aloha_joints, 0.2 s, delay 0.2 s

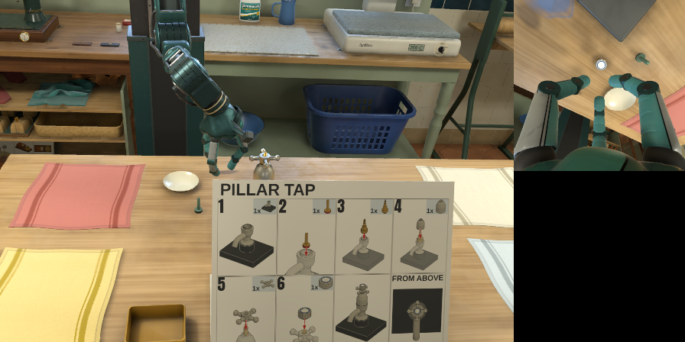R joints -6 10 90 40 -95 99, 430 106 83, 0 0 -100, 3 -100 0, 35, tips 0 -25 153, 22 13 152, -23 13 153. Torso joints 818. Base. Camera 1394 -32 716, -81 19 -55, 19 98 7
[-0.099, 0.169, 1.578, 0.703, -1.667, 1.736, 0.24, 0.000, -0.025, 0.153, 0.022, 0.013, 0.152, -0.023, 0.013, 0.153, 0.818, 0.000, 0.000, 0.000]

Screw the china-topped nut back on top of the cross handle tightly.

[-0.104, 0.212, 1.377, 0.700, -1.538, 1.638, 0.24, 0.000, -0.025, 0.152, 0.022, 0.013, 0.152, -0.023, 0.013, 0.153, 0.818, 0.000, 0.000, 0.000]
